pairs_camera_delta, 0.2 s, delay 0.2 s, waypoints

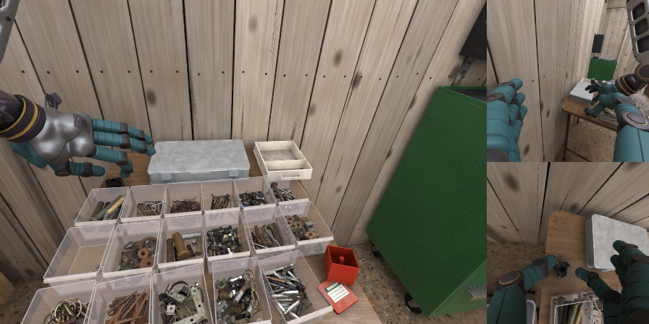R -377 8 675, 16 35 92, 93 -36 -3, 130, tips 0 -42 232, 37 117 235, 0 117 235, -37 31 235. L -683 -176 529, 84 -20 50, 53 43 -73, 202, tips 0 120 232, 37 -117 234, 0 -117 234, -37 -117 234. Camera 477, 5 -83 -55

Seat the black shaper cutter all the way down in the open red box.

R: position x=-6 y=+16 z=+3 rotation rx=+0.4 ry=-4.7 rz=-3.4 grip=+1 thumb thumb_x=+0 thumb_y=+0 thumb_z=+0 index index_x=+0 index_y=+0 index_z=+0 middle middle_x=+0 middle_y=+0 middle_z=+0 ring ring_x=+0 ring_y=+0 ring_z=+1 | L: position x=+0 y=+0 z=+0 rotation rx=+0.0 ry=-0.1 rz=+0.0
